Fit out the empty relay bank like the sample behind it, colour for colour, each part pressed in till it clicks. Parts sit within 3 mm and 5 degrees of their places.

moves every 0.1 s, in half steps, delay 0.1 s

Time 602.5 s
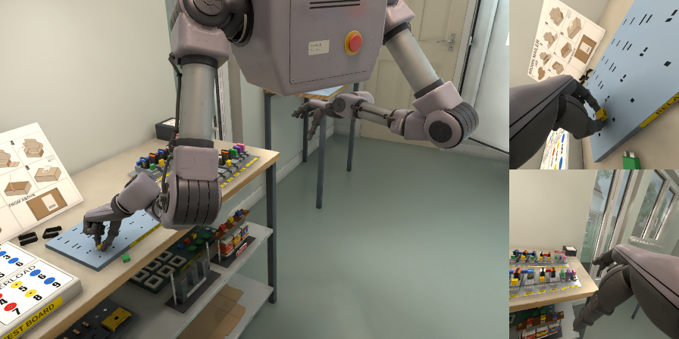C526 R536612561444581519469459585096t515488623i526605624m505606625r484606622l460602603e611578461 L389657459469591471585512448005t514467624i522439626m505455565r488458558l472461552e468587397

Lt501496499i500505498l500500501
Lt500499500i500502500l500500501
Lt500501500i500499500l500500499
Ll500500499
Lt500501500i500499500
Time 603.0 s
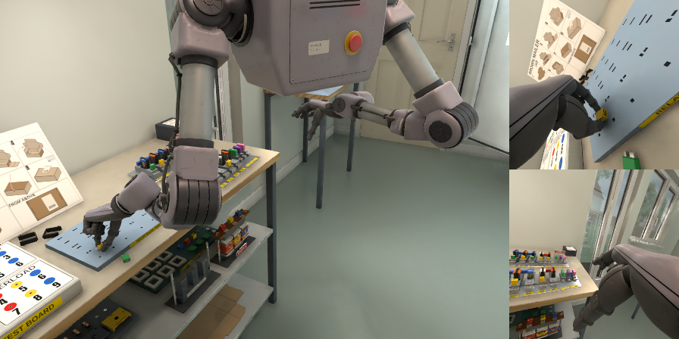C526 R536612561444581519469459585096t515488623i526605624m505606625r484606622l460602603e611578461 L389657459469591471585512448007t514469624i522438626m505455565r488458558l472461552e468587397

Li500499500
Lt500503500i500497500
Lt500506500i500494500m500501503r500501502l500501502
Lt501505500m500501505r500501505l500501504
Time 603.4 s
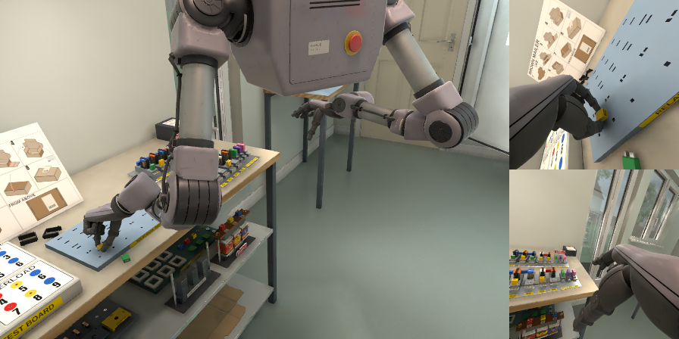C526 R536612561444581519469459585096t515488623i526605624m505606625r484606622l460602603e611578461 L389657459469591471585512448009t514470624i522437626m505455565r488458558l472461552e468587397

Li500497500m500500506r500501505l500501505
Lm500500505r500501505l500501505
Lm500500504
hold
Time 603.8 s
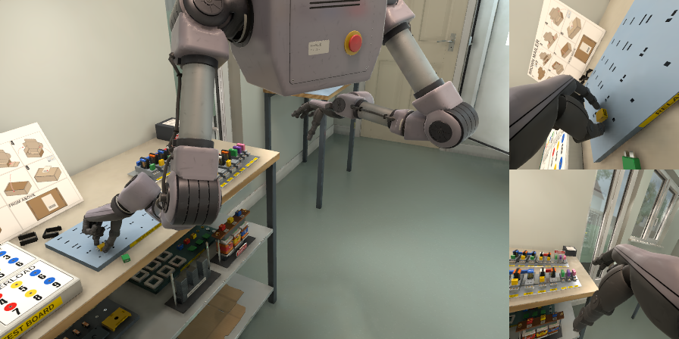C526 R536612561444581519469459585096t515488623i526605624m505606625r484606622l460602603e611578461 L389657459469591471585512448015t515474624i522432626m505456572r489460565l473462558e468587397

Lr500500501l500500501
L500496500
L502486499
L501474502497498503500
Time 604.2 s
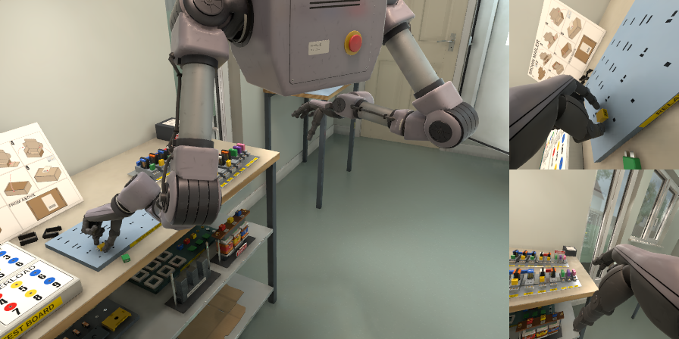C526 R536612561444581519469458585096t515488623i526605624m505606625r484606622l460602603e611578461 L389656459469591471585512448015t515475624i522432626m505456574r489460566l473462559e468587396

L502466506483490511500
L505466512470482520500
L508478516462478526500
L507490515459476529500
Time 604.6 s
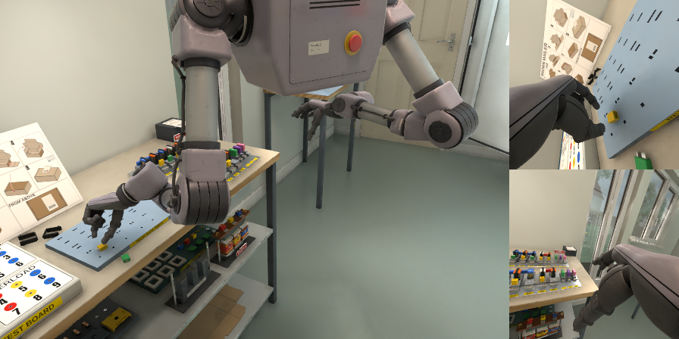C526 R536612561444581519469458585096t515488623i526605624m505606625r484606622l460602603e611578461 L389649460463580453588515455015t515475624i522432626m505456574r489460566l473462559e473592406

L506500513464480525500
L503506510473486520500
L503508503483492511500
L501506502494496505500
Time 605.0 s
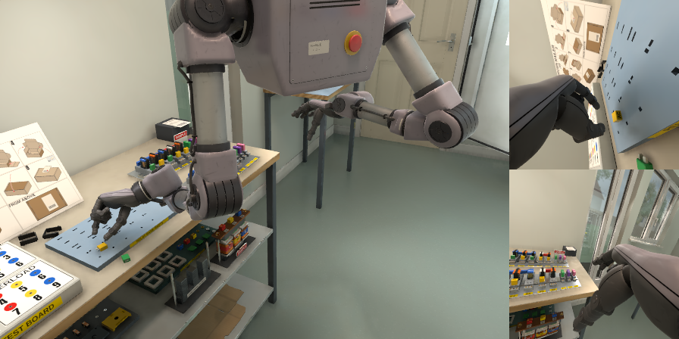C526 R536612561444581519469458585096t515488623i526605624m505606625r484606622l460602603e611578461 L390649461459562434590519462015t515475624i522432626m505456574r489460566l473462559e476597420

L500502500498498501500
hold
hold
L503506497500516500500
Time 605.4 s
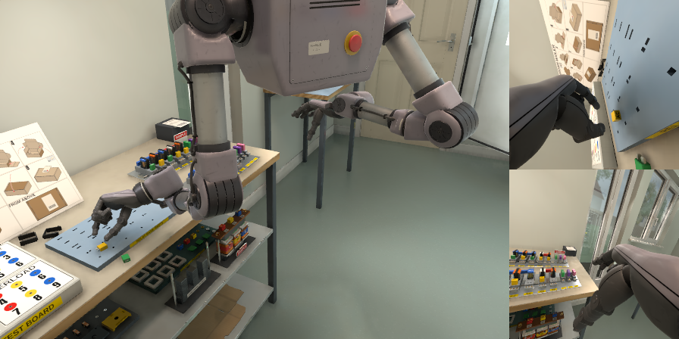C526 R536612561444581519469459585096t515488623i526605624m505606625r484606622l460602603e611578461 L390649461459562433591520463015t515475624i522432626m505456574r489460566l473462559e476598421

L505514496500532500500
L506528495500532500500
L503538497500522500500
L500534500500512500500
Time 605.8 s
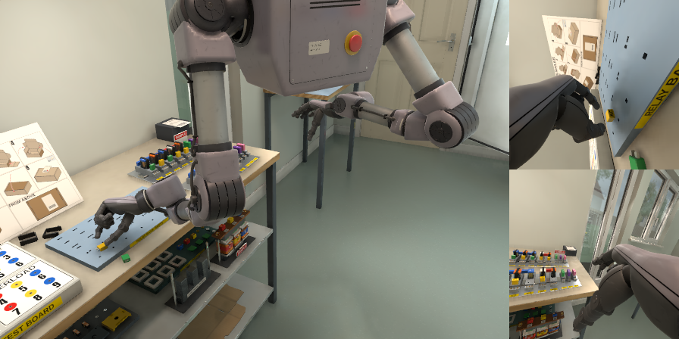C526 R536612561444581519469459585096t515488623i526605624m505606625r484606622l460602603e611578461 L391654461447561442582519446015t515475624i522432626m505456574r489460566l473462559e477595414

L500524500
L500512500
L500506500
hold
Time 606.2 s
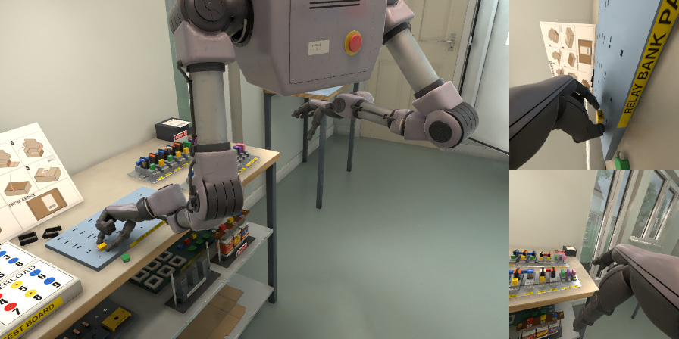C526 R536612561444581519469458585096t515488623i526605624m505606625r484606622l460602603e611578461 L391658461446561443581519444015t514474624i522432626m505456574r489460566l473462559e477595414

hold
Lt502499501i500503500
Lt501496501i499506500
Lt501495500i499506500
Lt502494500i500506500
Lt502494500i500506500
